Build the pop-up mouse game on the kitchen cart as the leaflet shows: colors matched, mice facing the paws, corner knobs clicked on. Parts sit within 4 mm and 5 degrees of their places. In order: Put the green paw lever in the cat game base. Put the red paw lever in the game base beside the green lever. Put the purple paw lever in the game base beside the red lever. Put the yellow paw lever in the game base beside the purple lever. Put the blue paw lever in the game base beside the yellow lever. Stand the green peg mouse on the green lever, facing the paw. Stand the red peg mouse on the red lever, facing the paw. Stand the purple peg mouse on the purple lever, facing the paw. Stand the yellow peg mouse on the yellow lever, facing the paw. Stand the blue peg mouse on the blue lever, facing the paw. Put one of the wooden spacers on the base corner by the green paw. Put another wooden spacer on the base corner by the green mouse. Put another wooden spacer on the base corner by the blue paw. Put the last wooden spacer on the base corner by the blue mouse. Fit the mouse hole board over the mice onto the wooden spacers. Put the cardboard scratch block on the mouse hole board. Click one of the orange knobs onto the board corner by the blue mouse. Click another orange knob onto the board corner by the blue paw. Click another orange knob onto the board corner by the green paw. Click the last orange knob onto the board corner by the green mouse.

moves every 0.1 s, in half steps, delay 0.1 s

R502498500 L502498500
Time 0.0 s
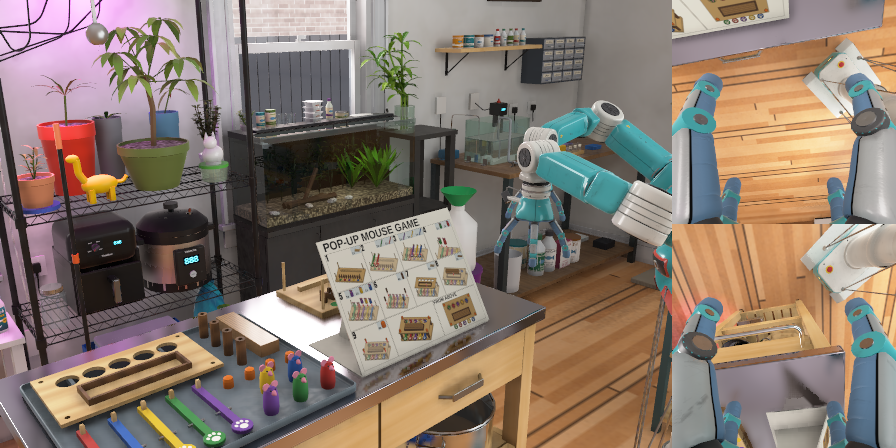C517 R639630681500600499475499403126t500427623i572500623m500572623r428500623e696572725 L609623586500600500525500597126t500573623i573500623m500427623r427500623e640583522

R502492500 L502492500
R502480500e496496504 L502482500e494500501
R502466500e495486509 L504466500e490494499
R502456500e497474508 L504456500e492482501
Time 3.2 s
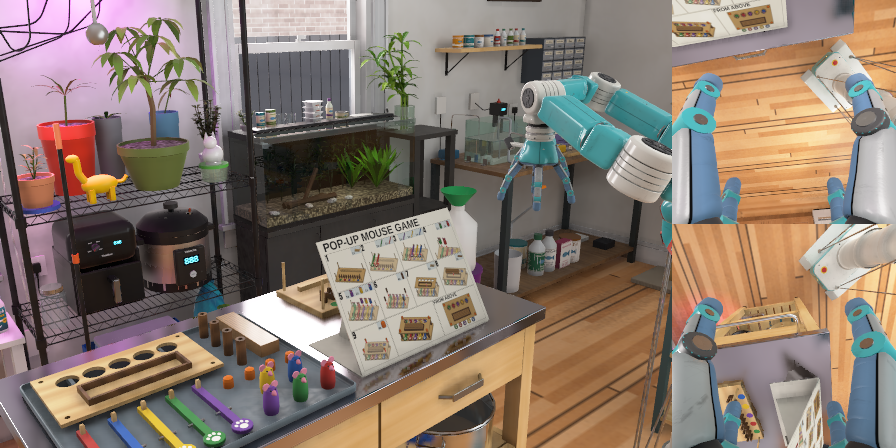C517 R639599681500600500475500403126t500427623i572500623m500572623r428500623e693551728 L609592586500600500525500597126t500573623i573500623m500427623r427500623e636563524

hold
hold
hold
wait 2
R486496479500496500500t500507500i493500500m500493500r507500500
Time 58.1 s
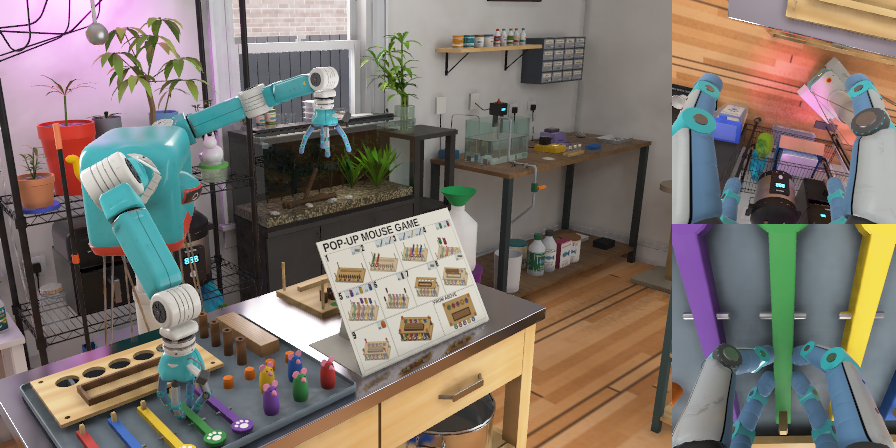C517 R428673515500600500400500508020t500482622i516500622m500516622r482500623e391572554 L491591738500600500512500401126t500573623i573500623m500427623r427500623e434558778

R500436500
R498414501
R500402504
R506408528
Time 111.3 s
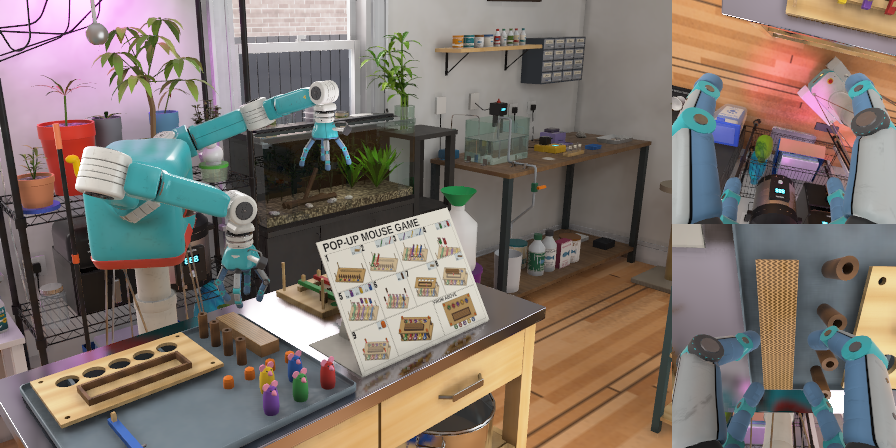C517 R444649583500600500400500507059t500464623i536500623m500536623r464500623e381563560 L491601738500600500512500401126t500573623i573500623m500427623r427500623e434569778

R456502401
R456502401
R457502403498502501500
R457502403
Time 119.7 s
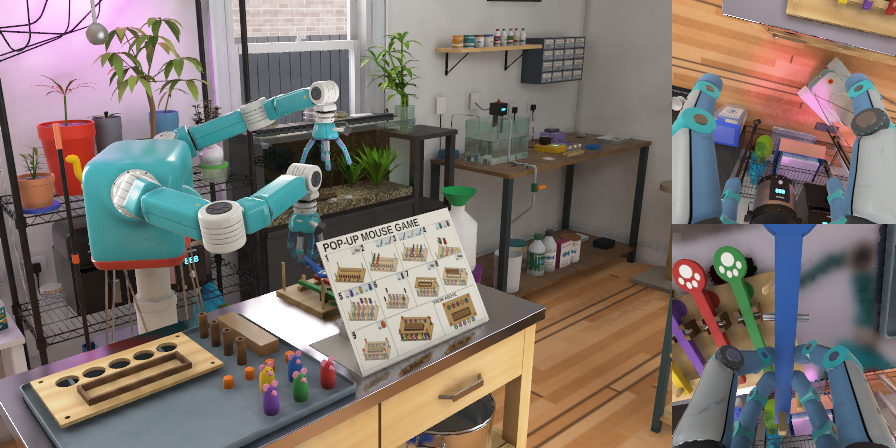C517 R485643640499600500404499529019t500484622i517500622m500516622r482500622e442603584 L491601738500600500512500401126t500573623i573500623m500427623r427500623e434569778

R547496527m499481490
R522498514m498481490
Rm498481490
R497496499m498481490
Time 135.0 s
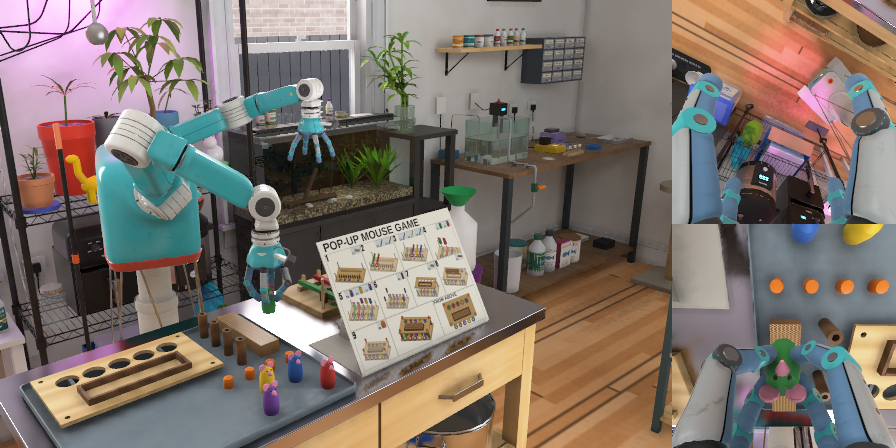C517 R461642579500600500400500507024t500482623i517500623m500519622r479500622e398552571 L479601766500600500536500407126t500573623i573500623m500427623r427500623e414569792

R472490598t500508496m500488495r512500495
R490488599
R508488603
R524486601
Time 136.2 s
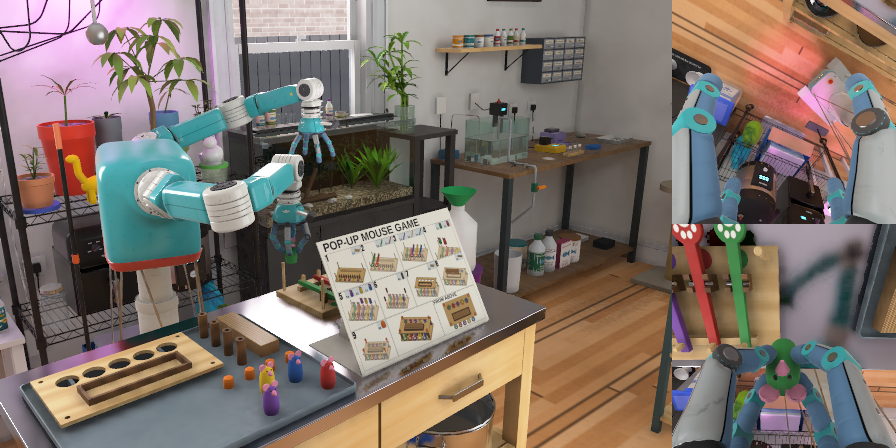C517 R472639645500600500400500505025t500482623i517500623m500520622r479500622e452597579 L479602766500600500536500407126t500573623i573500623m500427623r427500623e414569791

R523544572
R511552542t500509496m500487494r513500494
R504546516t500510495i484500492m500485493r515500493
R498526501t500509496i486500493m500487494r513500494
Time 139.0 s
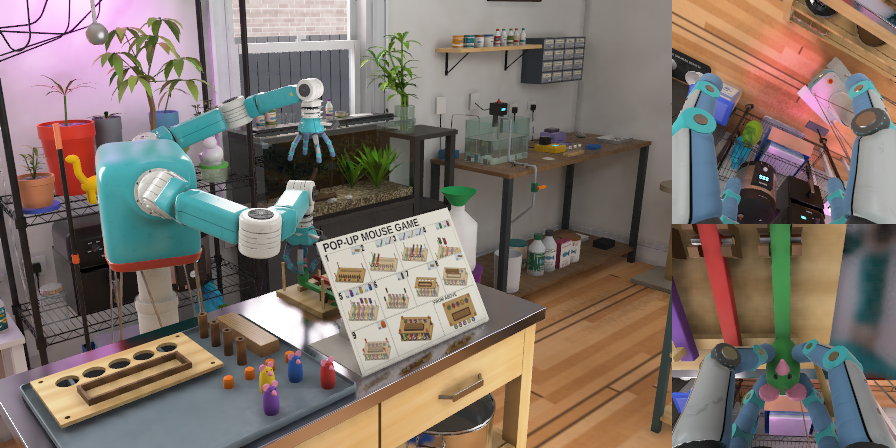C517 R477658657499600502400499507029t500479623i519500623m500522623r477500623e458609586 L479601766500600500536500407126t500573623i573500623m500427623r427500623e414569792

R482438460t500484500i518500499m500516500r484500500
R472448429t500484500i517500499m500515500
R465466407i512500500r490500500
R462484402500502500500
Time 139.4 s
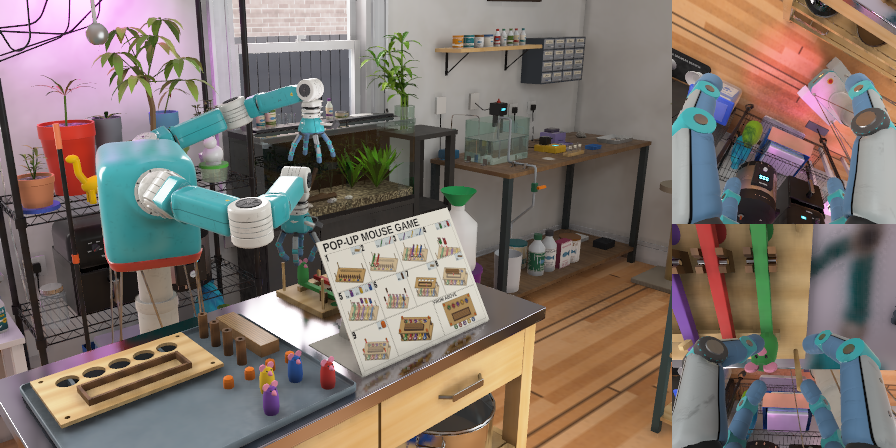C517 R472646646499600502400499507060t500463623i536500623m500536623r463500623e447596574 L479601766500600500536500407126t500573623i573500623m500427623r427500623e414569792

R459494401
R459498401498502501500
R461500400
R463502399e392364520
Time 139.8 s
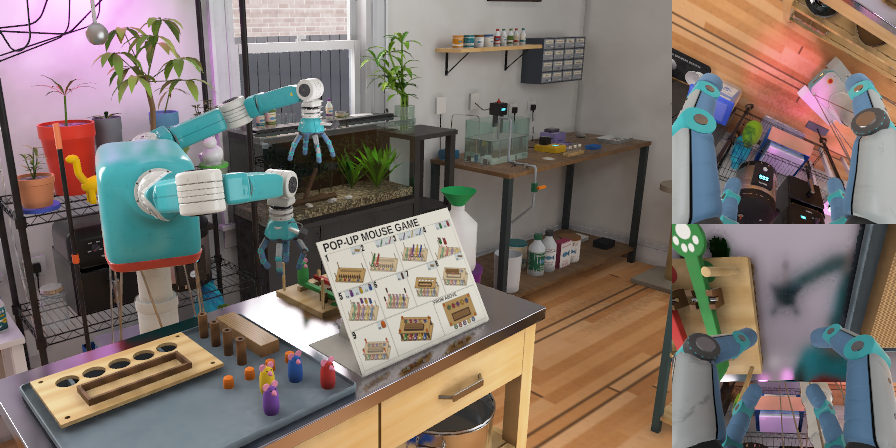C517 R464645624499600502400499508065t500460623i539500623m500539623r461500623e422568566 L479601766500600500536500407126t500573623i573500623m500427623r427500623e414569791

R463502399500502500500e404396530
R461504400e418426529
R460506399497502499500e430448527
R461506400497502499500
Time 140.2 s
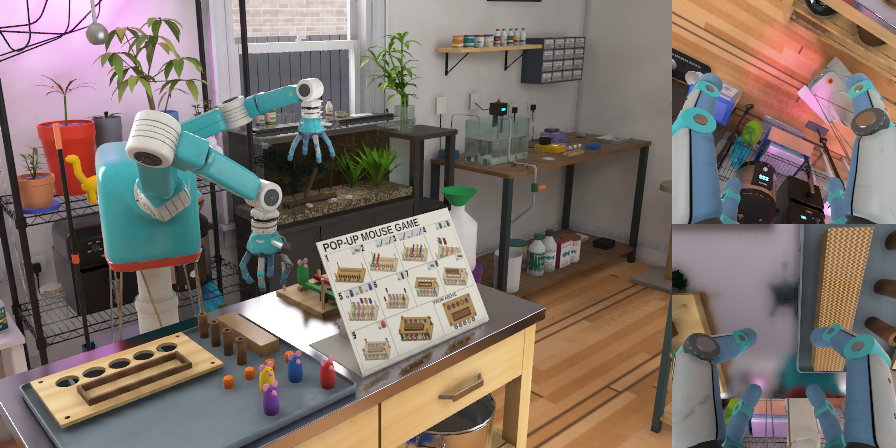C517 R456647602499600502400499510066t500460623i539500623m500539623r461500623e403550573 L479601766500600500536500407126t500573623i573500623m500427623r427500623e414569792

R463506399
R470506400498502501500
R496506402
R528506405
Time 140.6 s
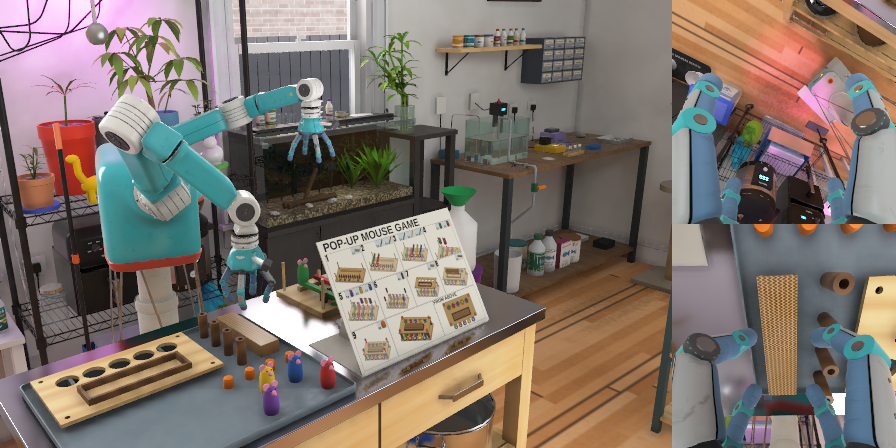C517 R449649580499600501401499512066t500460623i539500623m500539623r461500623e396548574 L479601766500600500536500407126t500573623i573500623m500427623r427500623e414569792

R556508415497500499500
R574506427497502499500
R583504436
R585504439
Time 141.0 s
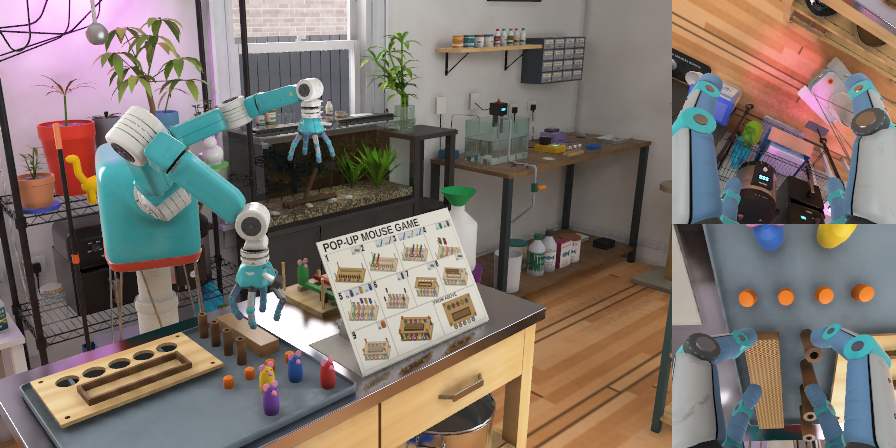C517 R462650562500600501401500513066t500460623i539500623m500539623r461500623e406557568 L479601766500600500536500407126t500573623i573500623m500427623r427500623e414569792

R588504440
R588506440
R586506441497502499500
R585508442
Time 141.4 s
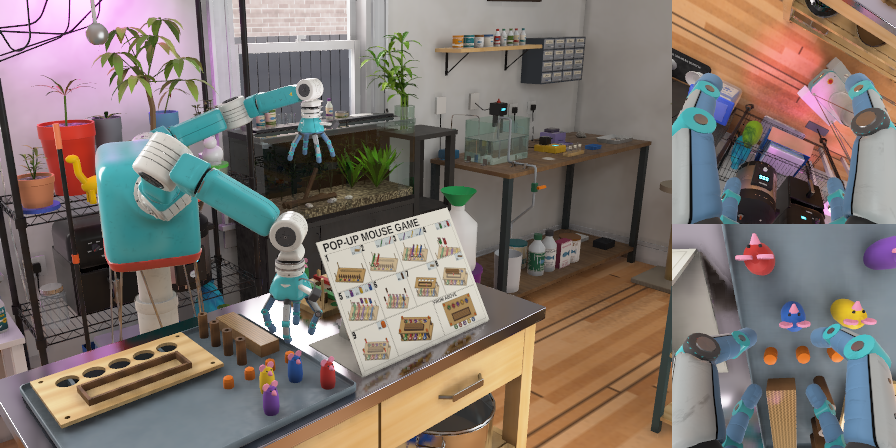C517 R480652551500600501401499512066t500460623i539500623m500539623r461500623e416567565 L479601766500600500536500407126t500573623i573500623m500427623r427500623e414569792

R567516452
R549522464
R523514480
R506502494
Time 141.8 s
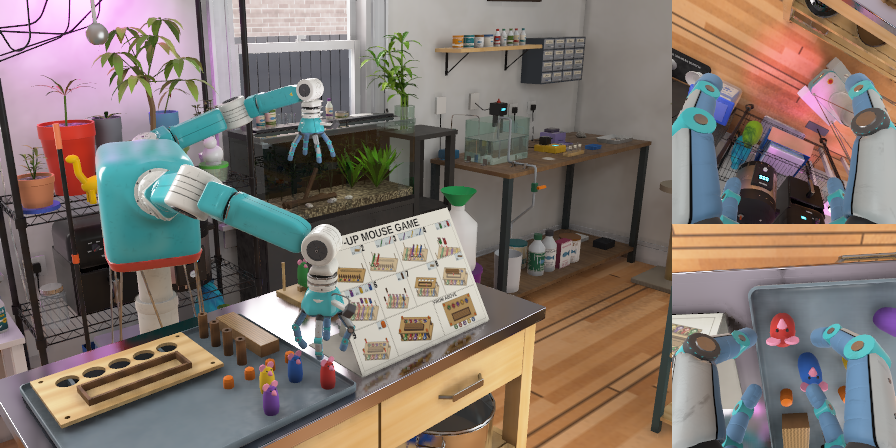C517 R495656540500600501401499513066t500460623i539500623m500539623r461500623e430584565 L479601766500600500536500407126t500573623i573500623m500427623r427500623e414569792

R499496498
hold
R499500498t500504500i496500500m500496500r504500500
R499506498500498500500t500505500i495500500m500495500
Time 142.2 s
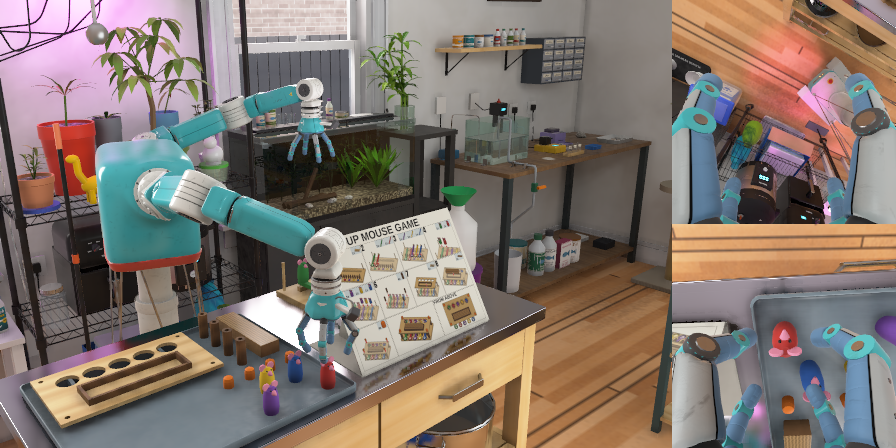C517 R496656540500600500401500513065t500460623i539500623m500539623r461500623e431584565 L479601766500600500536500407126t500573623i573500623m500427623r427500623e414569792

R499514498500496500500i495500500r505500500
R499518498500494500500t500505500i495500500m500495500r504500500
R498520496500494500500t500505500i495500500m500495500r504500500
R498520496500496500500t500505500i495500500r504500500
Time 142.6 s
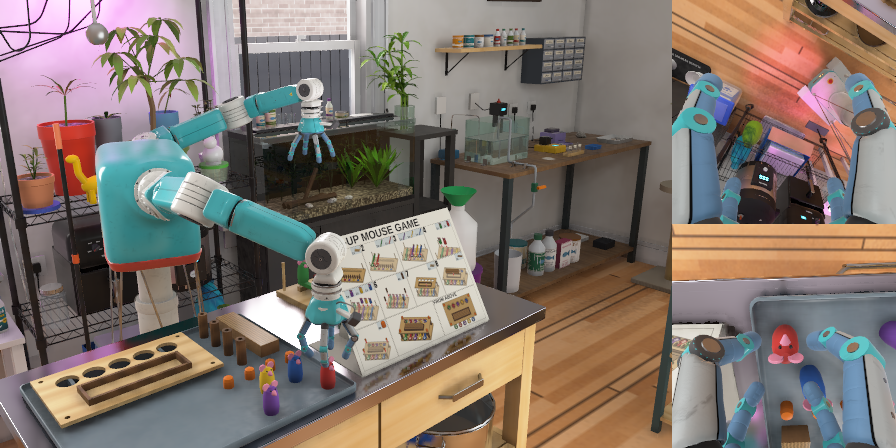C517 R496660540500600500400500510054t500466623i534500623m500534623r466500623e432586565 L479601766500600500536500407126t500573623i573500623m500427623r427500623e414569792

R499518498t500505500i495500500m500496500r504500500
R498518501500498500500t500505500i495500500m500496500r504500500
R498518501t500504500i495500500m500496500r504500500
R497520499t500504500i495500500m500496500r504500500
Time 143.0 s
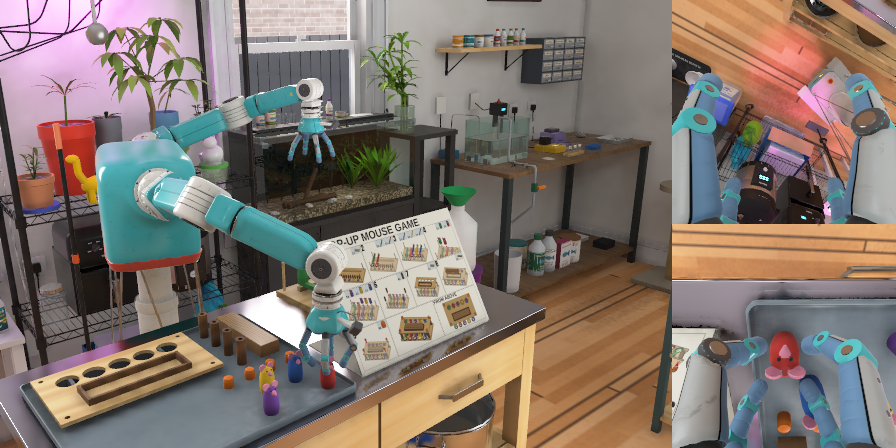C517 R496664539500600500400500508043t500473623i528500623m500529623r470500623e433588565 L479601766500600500536500407126t500573623i573500623m500427623r427500623e414569792

R497518499t500504500i495500500m500496500r504500500
Rt500504500i495500500m500496500r504500500
R500500500t500504500i495500500m500496500r504500500
Rt500504500i494500499m500496500r504500500
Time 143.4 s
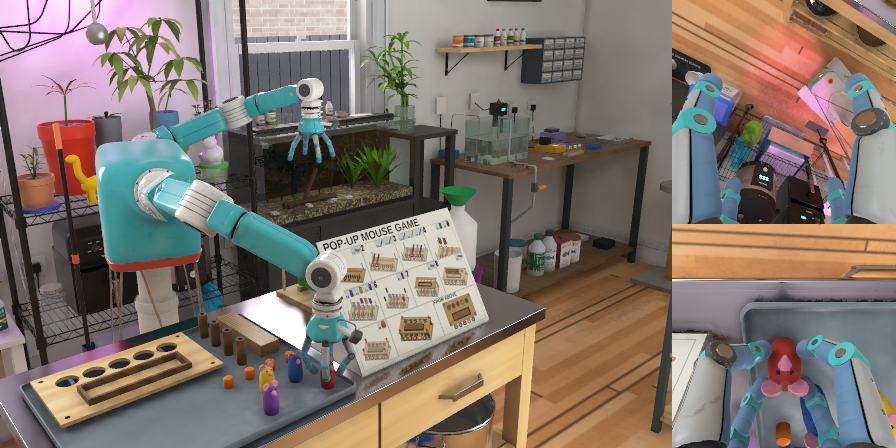C517 R496668539500600500400500508034t500477623i522500623m500525623r474500623e433590565 L479601766500600500536500407126t500573623i573500623m500427623r427500623e414569792

Rt500504500i494500499m500496500r504500500
Rt500504500i495500500m500496500r504500500
Rt500505500i501500500m500495500r504500500
Rt500502499i496500499m500496499r503500499
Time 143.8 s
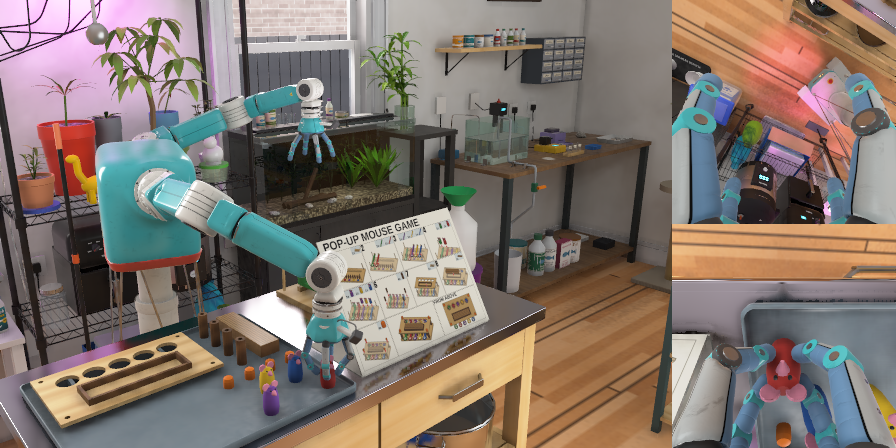C517 R496668539500600500400500508027t500481623i518500624m500522623r478500623e433590565 L479601766500600500536500407126t500573623i573500623m500427623r427500623e414569792

Rt500507496i488500494m500489495r511500495
Rt500509495i484500492m500486493r513500494
R497496499i486500493
R497490499
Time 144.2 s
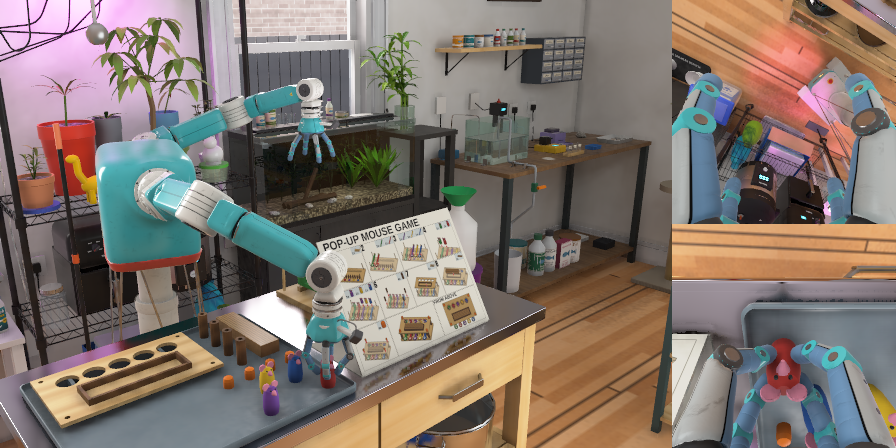C517 R496668539500600500400500508024t500482623i517500623m500520623r479500623e433589565 L479601766500600500536500407126t500573623i573500623m500427623r427500623e414569792

R499482498
R500462500
R498440501
R487422509
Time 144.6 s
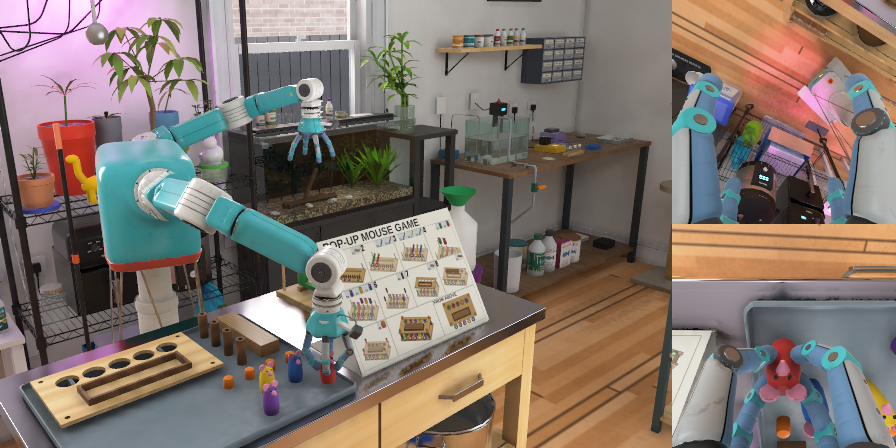C517 R496664539500600500400500508024t500482623i517500623m500520623r479500623e432588565 L479601766500600500536500407126t500573623i573500623m500427623r427500623e414569792

R474414519
R451430536
R430456552
R419476560502500499500e425428505
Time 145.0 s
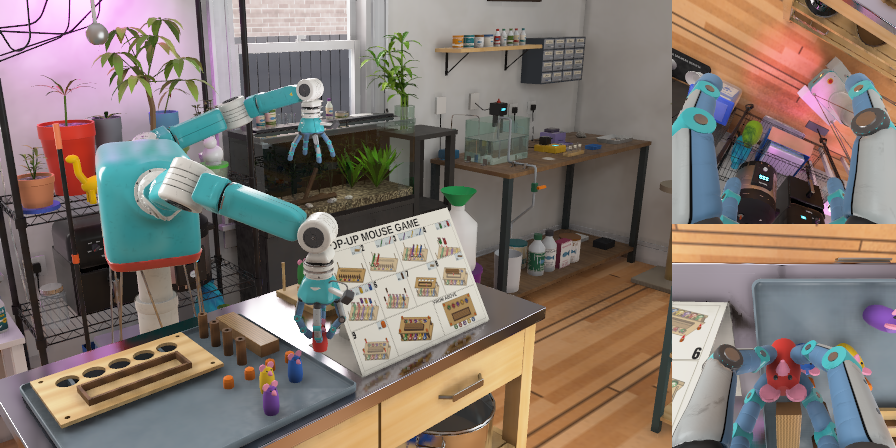C517 R488647546500600499400500508024t500482623i517500623m500520623r479500623e420570565 L479601766500600500536500407126t500573623i573500623m500427623r427500623e414569791

R418486563t500510495i485500493m500486493r514500494
R418490563t500511495i483500492m500484492r516500493
R417492564t500512494i482500490m500482491r518500491
R418492566
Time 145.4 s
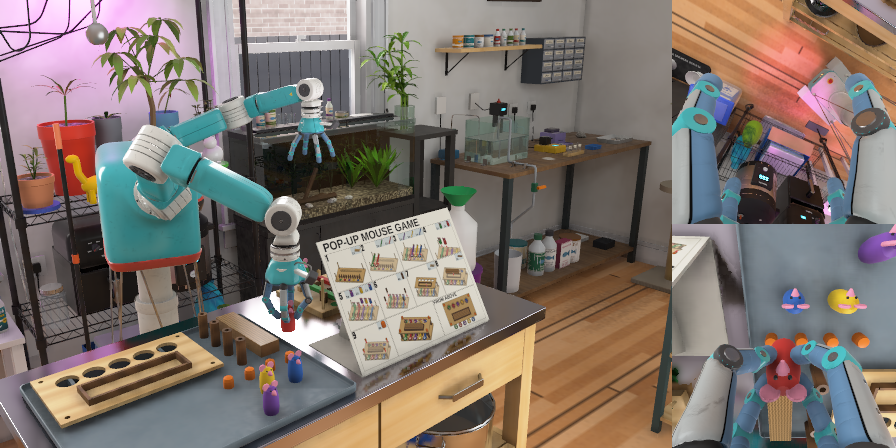C517 R470644559501600499400501508024t500482623i517500623m500520623r479500622e404557568 L479601766500600500536500407126t500573623i573500623m500427623r427500623e414569792

R417492564503498501500
R419492565
R427492567
R452490579t500508496i488500494m501488494r512500495e470478521
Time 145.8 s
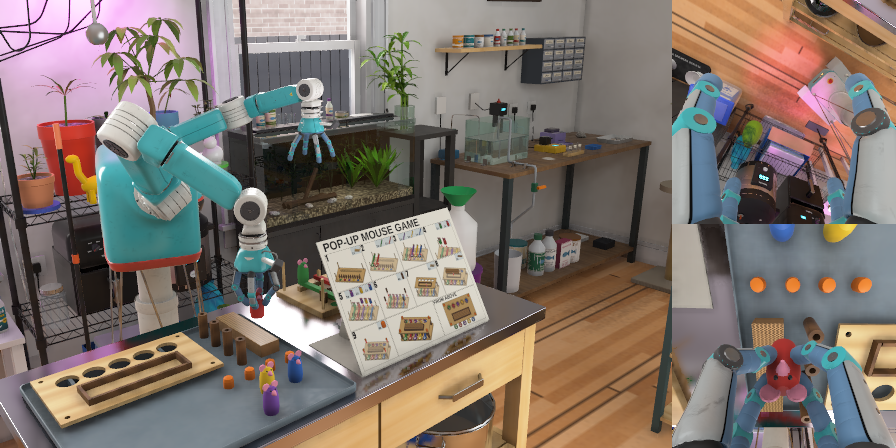C517 R453643574501600500400501507024t500482623i517500622m500520623r480500622e392547575 L479601766500600500536500407126t500573623i573500623m500427623r427500623e414569792

R482488592e494490510
R510488597501498502500
R530490596i487500494
R540490594m501487495
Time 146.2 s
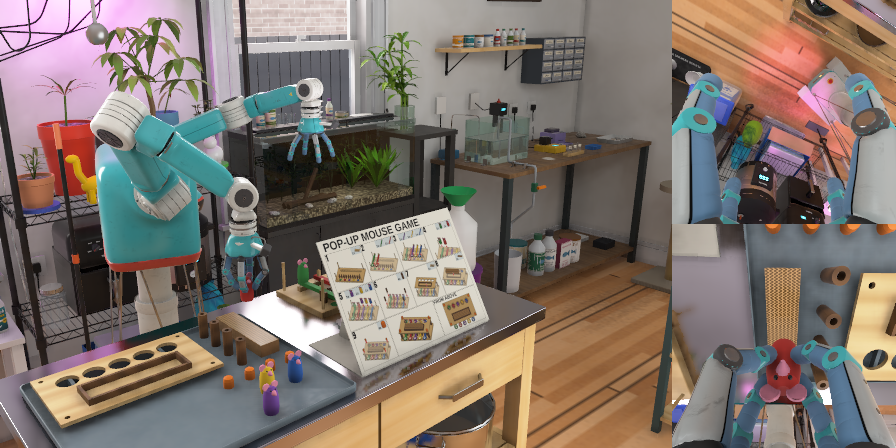C517 R450641591500600500400500507024t500482623i517500623m500520622r479500622e393546576 L479601766500600500536500407126t500573623i573500623m500427623r427500623e414569792

R543488591
R546488591502500499500
R546490589
R544494583
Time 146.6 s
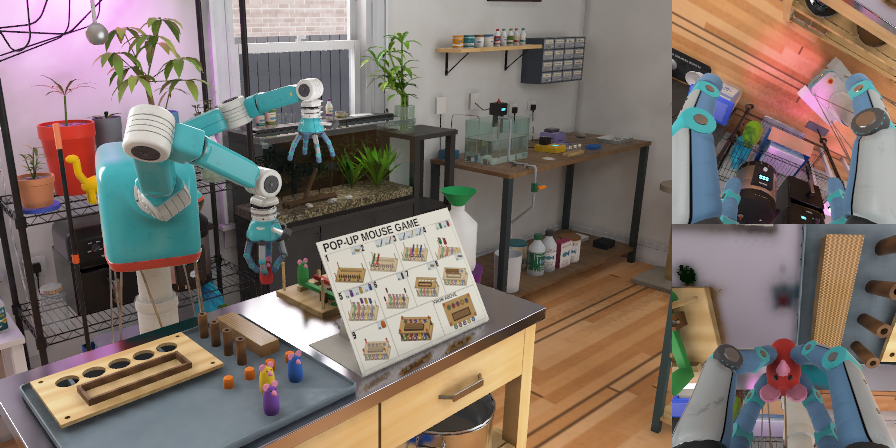C517 R460639614500600500400500506024t500482623i517500623m500520623r479500622e415558569 L479601766500600500536500407126t500573623i573500623m500427623r427500623e414569792

R540494576
R540494576e615652498
R543496586e620628535
R543496595499498498500m501487494e615598564
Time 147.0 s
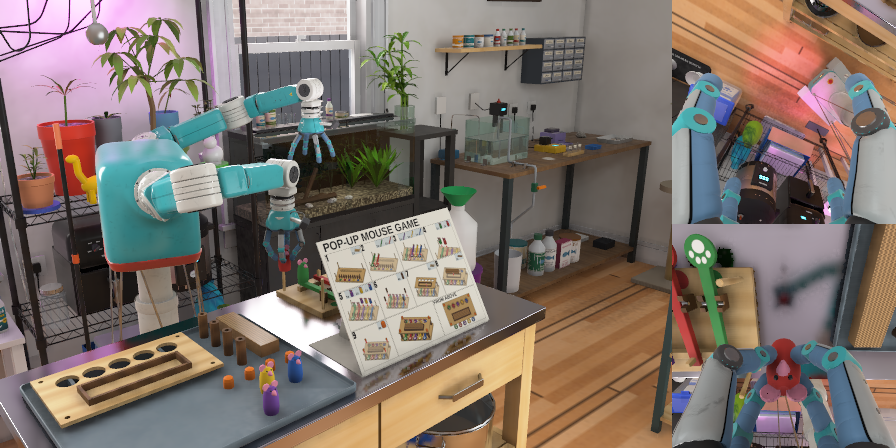C517 R470638632500600500400500506024t500482623i517500623m500520623r479500622e440589569 L479601766500600500536500407126t500573623i573500623m500427623r427500623e414569792

R544498597m501487494e602572578
R544500592m501487494e588552589
R543504591m501487494e571532584
R540520585e556516577
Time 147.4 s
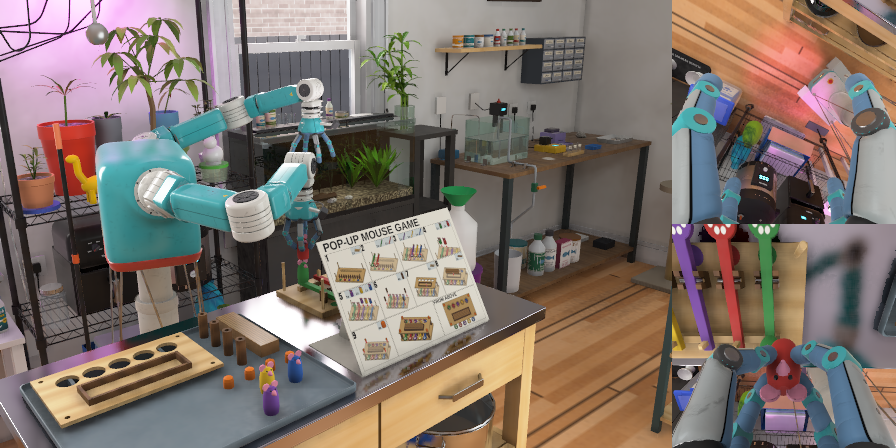C517 R480638652500600500400500506024t500482623i517500623m500520623r479500622e460601588 L479601766500600500536500407126t500573623i573500623m500427623r427500623e414569792

R535538576t500509496i486500493m501486494
R524546553t500510495i484500492m501484492r515500493
R510548522t500512494i482500491m501483491r517500492
R500536504t500510495i484499492m501484492r515499493
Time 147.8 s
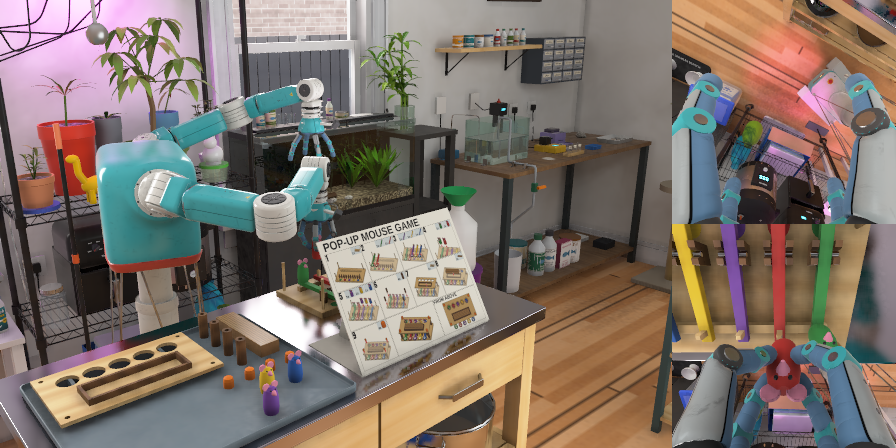C517 R487647667500600499400500506024t500482622i517500623m500520623r479500622e466606599 L479602766500600500536500407126t500573623i573500623m500427623r427500623e414569791

R497514499t500508496i487499494m501488494r512499495
Rm501488494
Rm501488494
Rm501487495r512499495
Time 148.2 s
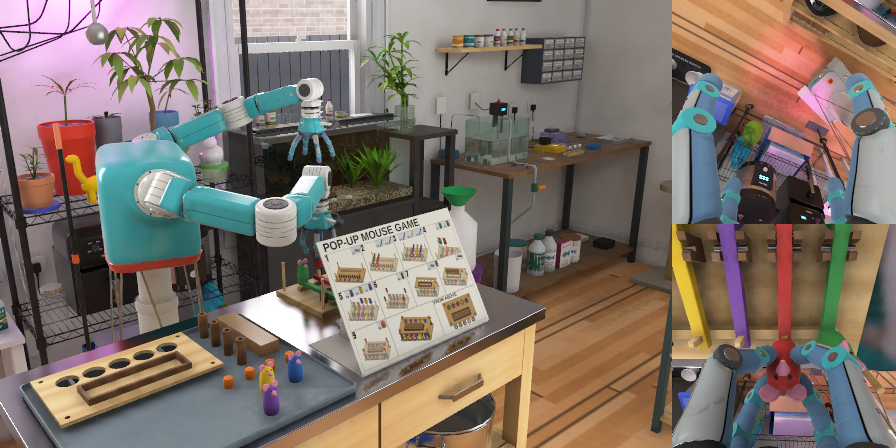C517 R487651667500600500400500506024t500482622i517500623m500520622r479500622e466607599 L479601766500600500536500407126t500573623i573500623m500427623r427500623e414569791

Ri487499494m501487495r512499495
Ri487499494m501487495r512499495
R497496499i487499494m501487494r512499495
Ri487499494m501487494r512499495
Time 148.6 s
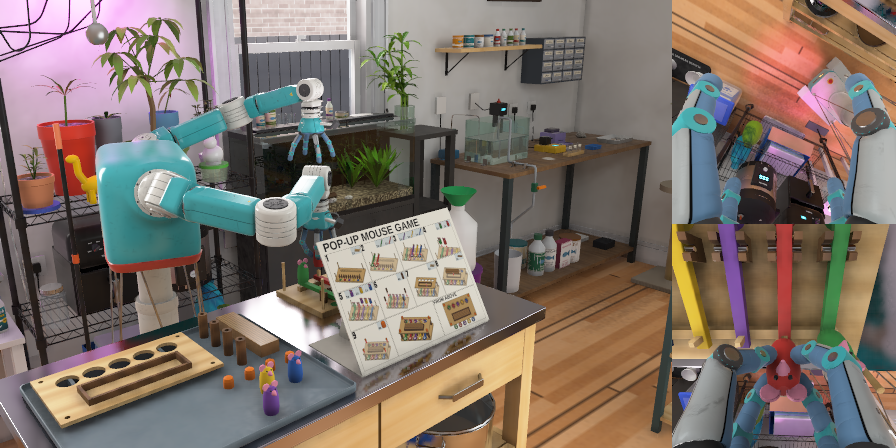C517 R487651667500600500400500506024t500482622i517500623m500520623r479500622e466607599 L479601766500600500536500407126t500573623i573500623m500427623r427500623e414569791

Ri487499494m501487494r512499495
Ri487499494m501487495r512499495
Ri487499494m501487495r512499495
Ri487499494m502487495r512499495
R497500499503502501500i487499494m502487494r512499495
R496506497504502503500i487499494m502487494r512499495
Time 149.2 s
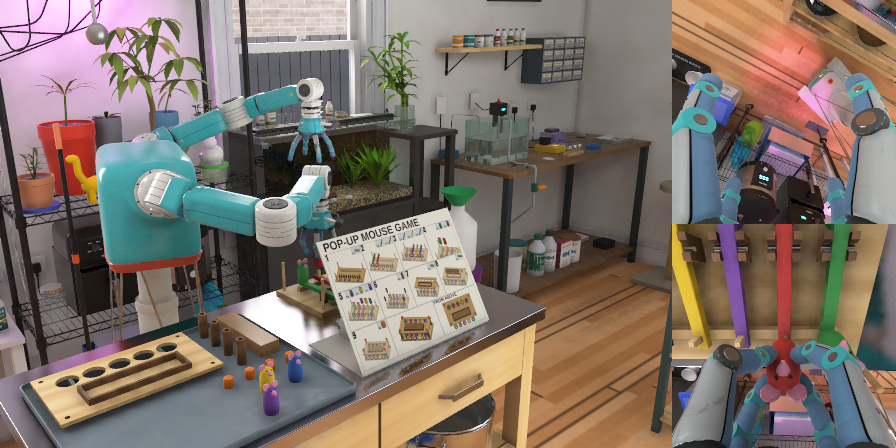C517 R487651667500600501400500506024t500482622i517500623m500520623r479500622e465608598 L479601766500600500536500407126t500573623i573500623m500427623r427500623e414569791

R496510497502502504500i487499494m502487494r512499495
R497512499i487499494m502487494r512499495
R498512501i487499494m502487494r512499495
R499510498i487499494m502487494r512499495
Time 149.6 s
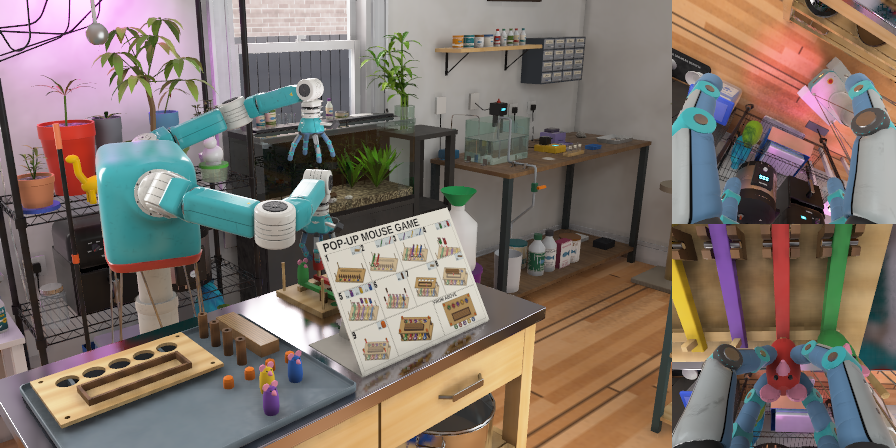C517 R487654667498600501400498507024t500482622i517500623m500520623r479500622e465609598 L479601766500600500536500407126t500573623i573500623m500427623r427500623e414569791

R499508498i487499494m502487494r512499495
R497510499i487499494m502487494r512499495
R497510499i487499494m502487494r512499495
R497510499i487499494m502487494r512499495
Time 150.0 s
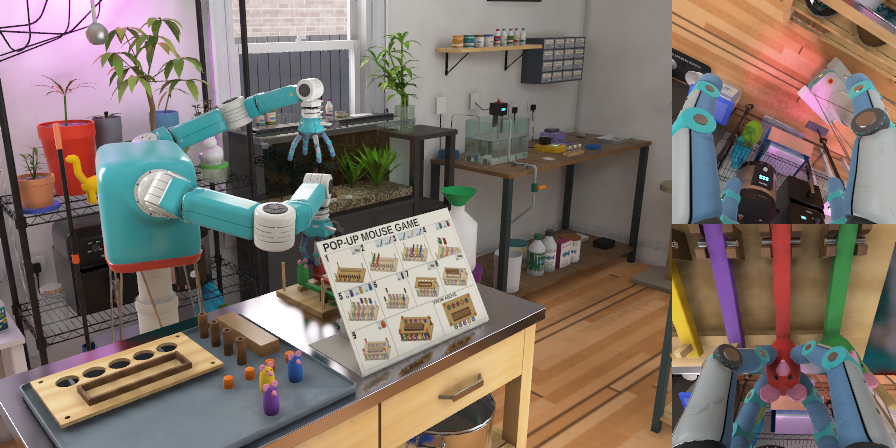C517 R487657667498600501400498507024t500482622i517500623m500520623r479500622e465610598 L479601766500600500536500407126t500573623i573500623m500427623r427500623e414569791

R497508499i487499494m502487494r512499495
R497504499i487499494m502487494r512499495
Ri487499494m502487494r512499495
R500498500i487499494m502487494r512499495
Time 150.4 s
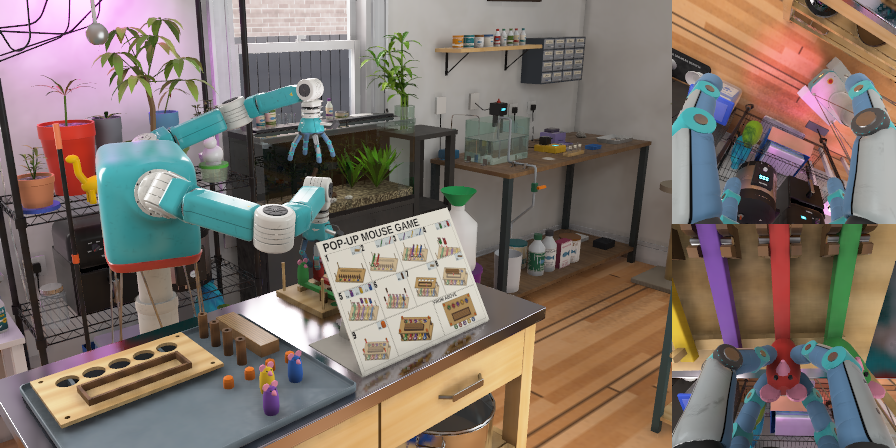C517 R487658666498600501400498507024t500482622i517500623m500520623r479500622e465611598 L479601766500600500536500407126t500573623i573500623m500427623r427500623e414569791

Ri487499494m502487494r512499495
Ri487499494m502487494r512499495
Rt500506497i490499495m502490495r509499496
Rt500502499i497500499m501497499r503500499
Rt500499500i501500500m500501500r499500500
Rt500498500i502500500m500502500r498500500
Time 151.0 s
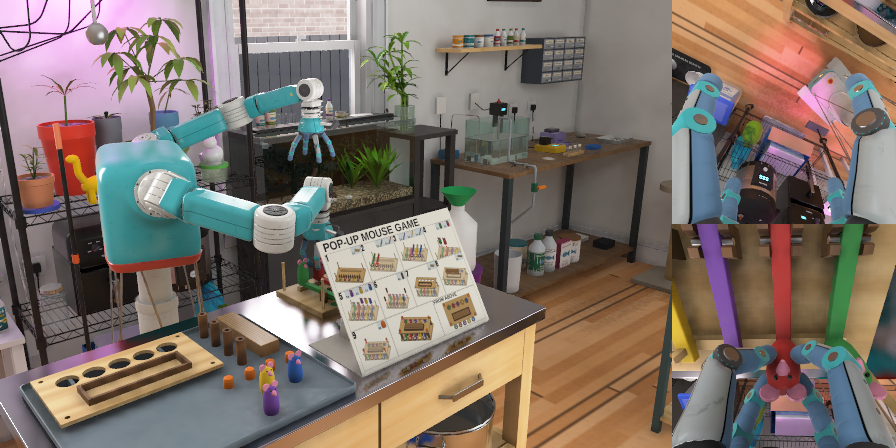C517 R487658667498600501400498507026t500481623i518500623m500521623r479500623e465611598 L479601766500600500536500407126t500573623i573500623m500427623r427500623e414569791

R497492499t500497500i503500500m500503500r497500500
R495468496t500496500i504500500m500504500r496500500
R492442486t500488500i514500500m500512500r488500500
R480438459t500482500i519500500m500516500r483500500
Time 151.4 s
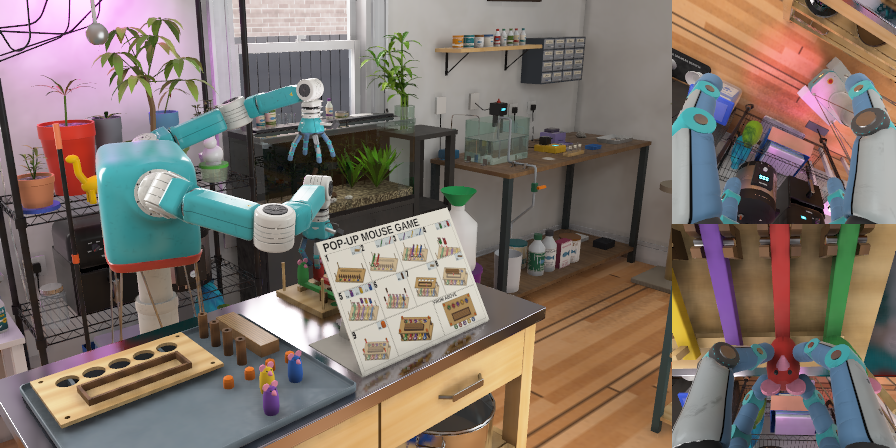C517 R487654666498600502400498507033t500477623i521500623m500524623r475500623e465608596 L479602766500600500536500407126t500573623i573500623m500427623r427500623e414569791

R462448432r487500500
R455468413
R451484406t500497500
R450494404498502501500
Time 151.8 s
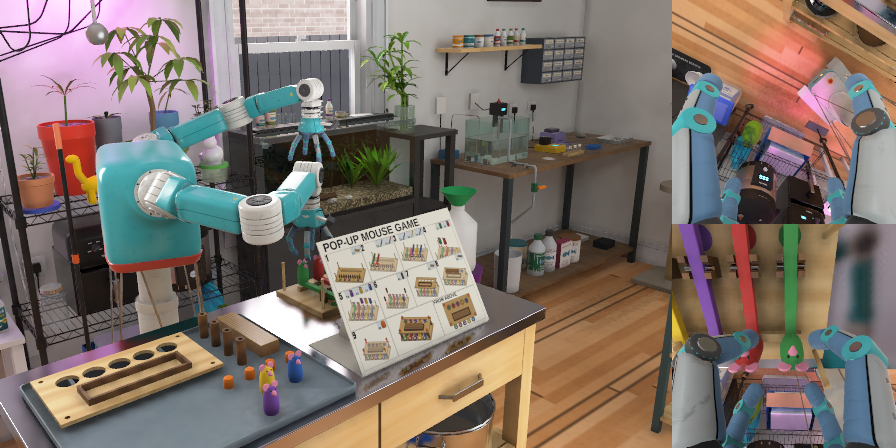C517 R479645650499600502400499507064t500461623i538500623m500538623r461500623e453599580 L479601766500600500536500407126t500573623i573500623m500427623r427500623e414569791

R450496404
R450498404
R450498404
R450502404500502500500
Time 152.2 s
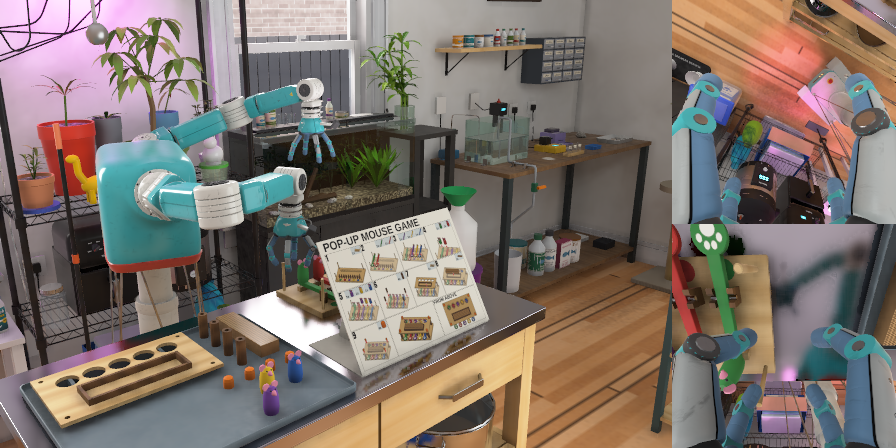C517 R468645629499600501400498508065t500460623i539500623m500539623r461500623e430579566 L479601766500600500536500407126t500573623i573500623m500427623r427500623e414569791

R450504404
R454508404
R463510399e421424523
R477508396499502498500e441454517
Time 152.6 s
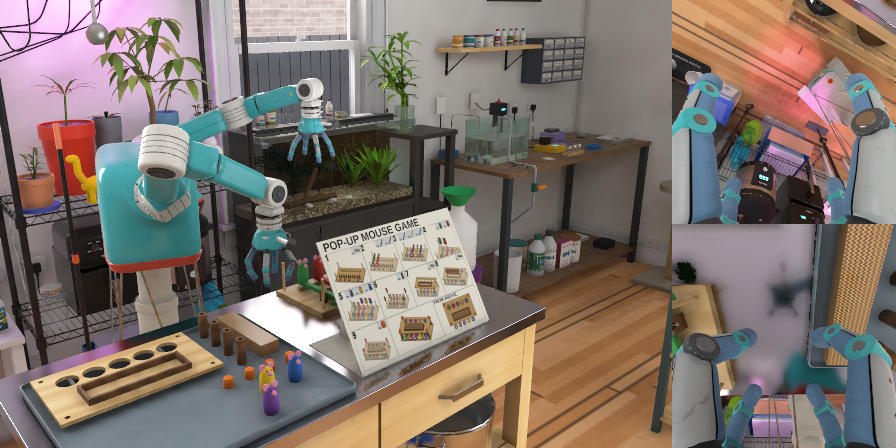C517 R458647608499600501400499509065t500460623i539500623m500539623r460500623e408555570 L479601766500600500536500407126t500573623i573500623m500427623r427500623e414569791

R491506393e458474511
R503506393e475492505
R513504395498500501500e489504497
R516504393e498510492
